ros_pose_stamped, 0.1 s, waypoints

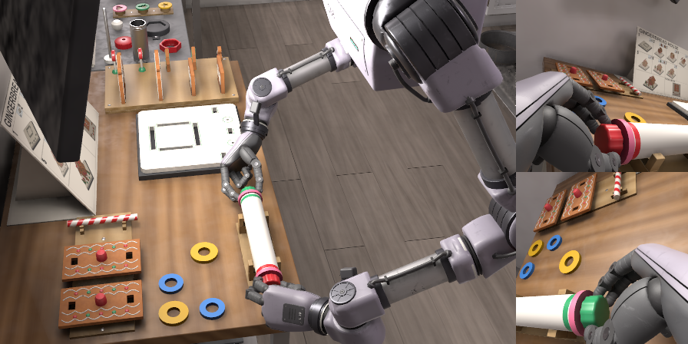R 208 -180 916, -16 87 -46, 91 -5 -41, 31, tips 14 24 124, 23 70 125, 5 70 125, -12 42 56, -28 39 51. L 223 104 916, 4 -86 -50, -98 7 -19, 31, tips 15 -24 124, 23 -70 125, 5 -71 125, -12 -42 57, -28 -39 52. Base. Camera 459 1032 1926, -17 -77 -61, -98 22 0
right_pose: {position: {x: 0.2078, y: -0.1797, z: 0.9155}, orientation: {x: -0.689, y: -0.506, z: -0.227, w: 0.467}}
right_gripper: {position: 0.0312}
right_thumb: {thumb_x: 0.0142, thumb_y: 0.0237, thumb_z: 0.1237}
right_index: {index_x: 0.0226, index_y: 0.0702, index_z: 0.1247}
right_middle: {middle_x: 0.0050, middle_y: 0.0696, middle_z: 0.1246}
right_ring: {ring_x: -0.0117, ring_y: 0.0420, ring_z: 0.0565}
right_little: {little_x: -0.0275, little_y: 0.0391, little_z: 0.0511}
left_pose: {position: {x: 0.2231, y: 0.1036, z: 0.9161}, orientation: {x: 0.554, y: -0.666, z: 0.398, w: 0.303}}
left_gripper: {position: 0.0309}
left_thumb: {thumb_x: 0.0150, thumb_y: -0.0244, thumb_z: 0.1242}
left_index: {index_x: 0.0225, index_y: -0.0700, index_z: 0.1254}
left_middle: {middle_x: 0.0050, middle_y: -0.0706, middle_z: 0.1251}
left_ring: {ring_x: -0.0117, ring_y: -0.0421, ring_z: 0.0565}
left_little: {little_x: -0.0276, little_y: -0.0393, little_z: 0.0516}
base: {forward: 0.0000, left: 0.0000, turn_left: 0.000}

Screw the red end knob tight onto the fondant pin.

right_pose: {position: {x: 0.2088, y: -0.1804, z: 0.9155}, orientation: {x: -0.706, y: -0.463, z: -0.165, w: 0.509}}
right_gripper: {position: 0.0170}
right_thumb: {thumb_x: 0.0158, thumb_y: 0.0354, thumb_z: 0.1211}
right_index: {index_x: 0.0216, index_y: 0.0629, index_z: 0.1231}
right_middle: {middle_x: 0.0050, middle_y: 0.0641, middle_z: 0.1236}
right_ring: {ring_x: -0.0116, ring_y: 0.0421, ring_z: 0.0564}
right_little: {little_x: -0.0273, little_y: 0.0392, little_z: 0.0510}
left_pose: {position: {x: 0.2221, y: 0.1036, z: 0.9152}, orientation: {x: 0.516, y: -0.687, z: 0.449, w: 0.247}}
left_gripper: {position: 0.0159}
left_thumb: {thumb_x: 0.0155, thumb_y: -0.0384, thumb_z: 0.1203}
left_index: {index_x: 0.0215, index_y: -0.0618, index_z: 0.1236}
left_middle: {middle_x: 0.0050, middle_y: -0.0651, middle_z: 0.1228}
left_ring: {ring_x: -0.0115, ring_y: -0.0414, ring_z: 0.0570}
left_little: {little_x: -0.0272, little_y: -0.0387, little_z: 0.0519}
base: {forward: 0.0000, left: 0.0003, turn_left: 0.001}
